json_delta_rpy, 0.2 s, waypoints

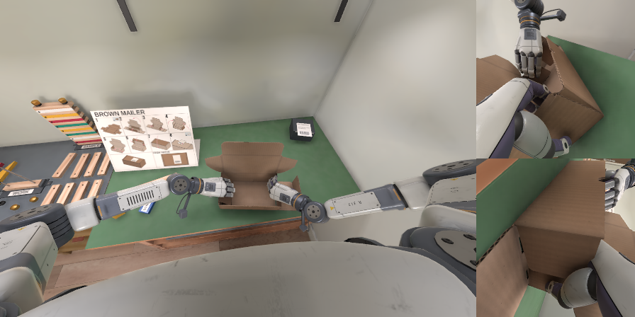R 420 -227 46, 85 -15 -51, 18 98 1, 0, tips 15 39 124, 21 50 126, 3 51 125, -12 50 120, -28 49 109. L 411 7 38, 24 -31 -92, 25 94 -25, 42, tips 15 -19 124, 21 -77 125, 4 -74 125, -12 -71 121, -27 -73 109. Base. Head -9 54. Camera 121 -11 703, 58 -9 -81, -15 -99 0

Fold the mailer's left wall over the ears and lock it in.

{"right": {"position": {"x": -1.0, "y": -0.1, "z": -6.9}, "rotation": {"roll": -0.1, "pitch": 0.7, "yaw": 0.3}, "thumb": {"thumb_x": 7.3, "thumb_y": 40.0, "thumb_z": -24.0}, "index": {"index_x": -3.6, "index_y": -33.3, "index_z": -19.8}, "middle": {"middle_x": 1.0, "middle_y": -4.1, "middle_z": -2.6}, "ring": {"ring_x": 0.8, "ring_y": -5.2, "ring_z": -2.7}, "little": {"little_x": 0.1, "little_y": 0.0, "little_z": 0.0}}, "left": {"position": {"x": 1.8, "y": 4.5, "z": -3.9}, "rotation": {"roll": -1.1, "pitch": -0.3, "yaw": -0.5}, "grip": 0.30, "thumb": {"thumb_x": 1.0, "thumb_y": -7.0, "thumb_z": -1.0}, "index": {"index_x": -1.0, "index_y": 7.0, "index_z": -1.0}, "middle": {"middle_x": 0.0, "middle_y": 7.0, "middle_z": -1.0}, "ring": {"ring_x": 0.0, "ring_y": 4.0, "ring_z": 0.0}, "little": {"little_x": 0.0, "little_y": 4.0, "little_z": 0.0}}, "base": {"forward": 0.0, "left": 0.1, "turn_left": 0.0}, "head": {"pan": 0.1, "tilt": -0.1}}
